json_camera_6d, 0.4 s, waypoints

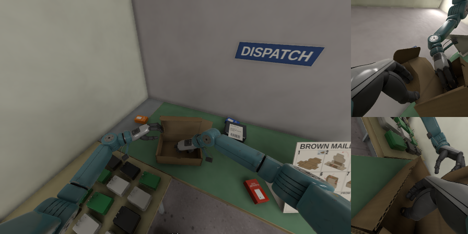R 49 195 667, 2 54 84, -99 -8 7, 29, tips 15 25 124, 20 68 124, 4 72 125. L -92 91 626, 71 24 66, -55 77 31, 34, tips 15 -22 125, 21 -71 125, 4 -71 125. Base. Camera 602, 0 -76 -65
{"right": {"position": [0.049, 0.195, 0.667], "rotation": [-0.110, 0.837, -0.535, -0.994, -0.083, 0.075], "gripper": 0.029, "thumb": [0.015, 0.025, 0.124], "index": [0.020, 0.068, 0.124], "middle": [0.004, 0.072, 0.125]}, "left": {"position": [-0.092, 0.091, 0.626], "rotation": [0.440, 0.587, -0.679, -0.551, 0.774, 0.312], "gripper": 0.034, "thumb": [0.015, -0.022, 0.125], "index": [0.021, -0.071, 0.125], "middle": [0.004, -0.071, 0.125]}, "base": [0.000, 0.000, 0.000]}

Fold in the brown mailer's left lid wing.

{"right": {"position": [0.053, 0.205, 0.672], "rotation": [-0.097, 0.836, -0.540, -0.995, -0.068, 0.074], "gripper": 0.034, "thumb": [0.015, 0.023, 0.124], "index": [0.021, 0.071, 0.125], "middle": [0.004, 0.071, 0.125]}, "left": {"position": [-0.053, 0.073, 0.649], "rotation": [0.436, 0.589, -0.680, -0.553, 0.772, 0.314], "gripper": 0.035, "thumb": [0.015, -0.022, 0.124], "index": [0.021, -0.072, 0.125], "middle": [0.004, -0.072, 0.125]}, "base": [-0.001, 0.000, 0.000]}
